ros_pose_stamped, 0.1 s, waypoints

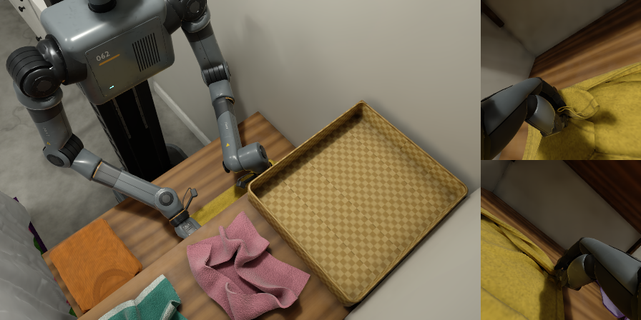R 571 -95 812, 50 1 -87, 87 2 50, 0, tips 17 47 120, 24 58 125, 6 57 125, -13 50 121. L 561 184 807, -4 -3 -100, -91 -41 5, 13, tips 18 -37 120, 25 -64 123, 6 -69 123, -15 -69 121. Base. Camera 875 -259 2010, -37 33 -87, 64 77 2
right_pose: {position: {x: 0.5709, y: -0.0949, z: 0.8119}, orientation: {x: 0.674, y: 0.692, z: 0.186, w: 0.181}}
right_gripper: {position: 0.0000}
right_thumb: {thumb_x: 0.0168, thumb_y: 0.0469, thumb_z: 0.1203}
right_index: {index_x: 0.0245, index_y: 0.0579, index_z: 0.1251}
right_middle: {middle_x: 0.0056, middle_y: 0.0567, middle_z: 0.1247}
right_ring: {ring_x: -0.0129, ring_y: 0.0505, ring_z: 0.1212}
left_pose: {position: {x: 0.5607, y: 0.1841, z: 0.8066}, orientation: {x: 0.838, y: -0.545, z: -0.010, w: 0.022}}
left_gripper: {position: 0.0130}
left_thumb: {thumb_x: 0.0180, thumb_y: -0.0370, thumb_z: 0.1199}
left_index: {index_x: 0.0251, index_y: -0.0635, index_z: 0.1226}
left_middle: {middle_x: 0.0056, middle_y: -0.0695, middle_z: 0.1230}
left_ring: {ring_x: -0.0145, ring_y: -0.0690, ring_z: 0.1214}
base: {forward: 0.0000, left: 0.0000, turn_left: 0.000}

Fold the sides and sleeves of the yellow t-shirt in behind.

right_pose: {position: {x: 0.5713, y: -0.0948, z: 0.8123}, orientation: {x: 0.675, y: 0.693, z: 0.182, w: 0.175}}
right_thumb: {thumb_x: 0.0219, thumb_y: 0.0746, thumb_z: 0.1041}
right_index: {index_x: 0.0225, index_y: 0.0339, index_z: 0.1138}
right_middle: {middle_x: 0.0056, middle_y: 0.0446, middle_z: 0.1185}
right_ring: {ring_x: -0.0131, ring_y: 0.0519, ring_z: 0.1212}
left_pose: {position: {x: 0.5598, y: 0.1840, z: 0.8067}, orientation: {x: 0.838, y: -0.545, z: -0.008, w: 0.018}}
left_gripper: {position: 0.0000}
left_thumb: {thumb_x: 0.0195, thumb_y: -0.0498, thumb_z: 0.1154}
left_index: {index_x: 0.0247, index_y: -0.0558, index_z: 0.1201}
left_middle: {middle_x: 0.0056, middle_y: -0.0636, middle_z: 0.1221}
left_ring: {ring_x: -0.0146, ring_y: -0.0663, ring_z: 0.1214}
